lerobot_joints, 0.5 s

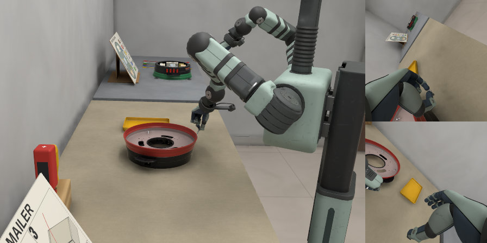R joints 151 66 69 119 80 -15 -50, 430 -287 278, 1 0 -100, 97 26 1, 70, tips 12 -2 104, 17 81 106, 3 81 105, -11 81 102. L joints 121 -6 62 109 44 17 -23, 421 -113 64, 9 10 -99, -71 70 0, 0, tips 14 -29 91, 16 -45 92, 6 -37 57, -9 -35 51. Torso joints 677. Base. Camera -103 1272 611, 37 -87 -33, -91 -41 5
{"right_j1.pos": 151.4, "right_j2.pos": 66.4, "right_j3.pos": 69.2, "right_j4.pos": 118.6, "right_j5.pos": 80.3, "right_j6.pos": -15.1, "right_j7.pos": -50.1, "right_grip.pos": 87, "right_thumb_x.pos": 12.5, "right_thumb_y.pos": -1.8, "right_thumb_z.pos": 104.1, "right_index_x.pos": 17.4, "right_index_y.pos": 80.5, "right_index_z.pos": 105.5, "right_middle_x.pos": 3.5, "right_middle_y.pos": 81.0, "right_middle_z.pos": 105.2, "right_ring_x.pos": -10.8, "right_ring_y.pos": 81.0, "right_ring_z.pos": 102.2, "left_j1.pos": 121.5, "left_j2.pos": -6.4, "left_j3.pos": 62.3, "left_j4.pos": 108.7, "left_j5.pos": 44.5, "left_j6.pos": 16.8, "left_j7.pos": -22.8, "left_grip.pos": 0, "left_thumb_x.pos": 14.4, "left_thumb_y.pos": -28.8, "left_thumb_z.pos": 90.8, "left_index_x.pos": 15.6, "left_index_y.pos": -45.5, "left_index_z.pos": 91.7, "left_middle_x.pos": 5.6, "left_middle_y.pos": -36.5, "left_middle_z.pos": 56.8, "left_ring_x.pos": -8.6, "left_ring_y.pos": -34.9, "left_ring_z.pos": 50.5, "t1.pos": 677.2, "forward.pos": 0.0, "left.pos": 0.0, "turn_left.pos": 0.0}

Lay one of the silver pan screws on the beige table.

{"right_j1.pos": 151.3, "right_j2.pos": 66.4, "right_j3.pos": 69.1, "right_j4.pos": 118.5, "right_j5.pos": 80.2, "right_j6.pos": -15.1, "right_j7.pos": -50.2, "right_grip.pos": 87, "right_thumb_x.pos": 12.6, "right_thumb_y.pos": -1.8, "right_thumb_z.pos": 104.1, "right_index_x.pos": 17.5, "right_index_y.pos": 81.2, "right_index_z.pos": 105.4, "right_middle_x.pos": 3.5, "right_middle_y.pos": 81.5, "right_middle_z.pos": 105.2, "right_ring_x.pos": -10.8, "right_ring_y.pos": 80.8, "right_ring_z.pos": 102.2, "left_j1.pos": 114.8, "left_j2.pos": -11.0, "left_j3.pos": 57.1, "left_j4.pos": 105.9, "left_j5.pos": 41.6, "left_j6.pos": 23.2, "left_j7.pos": -23.3, "left_grip.pos": 0, "left_thumb_x.pos": 14.6, "left_thumb_y.pos": -31.1, "left_thumb_z.pos": 89.8, "left_index_x.pos": 16.0, "left_index_y.pos": -43.4, "left_index_z.pos": 90.6, "left_middle_x.pos": 5.5, "left_middle_y.pos": -36.6, "left_middle_z.pos": 56.8, "left_ring_x.pos": -8.5, "left_ring_y.pos": -34.9, "left_ring_z.pos": 50.5, "t1.pos": 677.2, "forward.pos": -0.1, "left.pos": 0.0, "turn_left.pos": 0.0}
